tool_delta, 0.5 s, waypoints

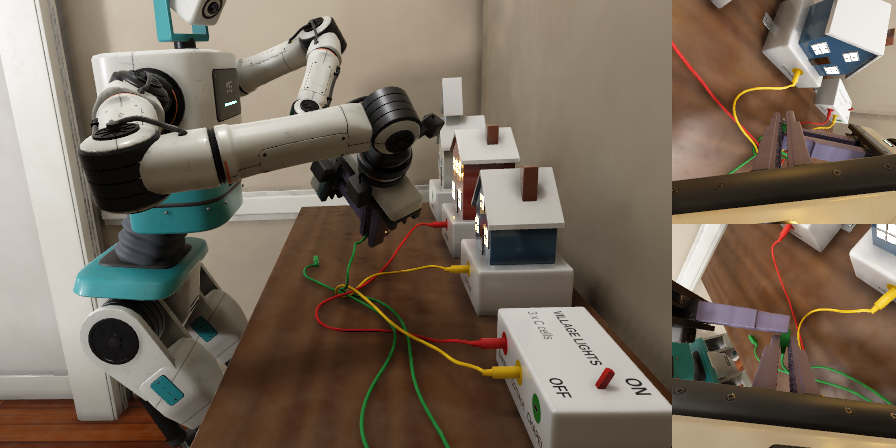R 43 256 820, -7 74 67, 48 61 -63, 13. L 61 253 846, 47 62 -63, 38 -79 -49, 8. Base. Camera 352, -1 28 96, 100 5 0

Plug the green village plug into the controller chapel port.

R501500499501500500487 L499501500501500500524 B500500500
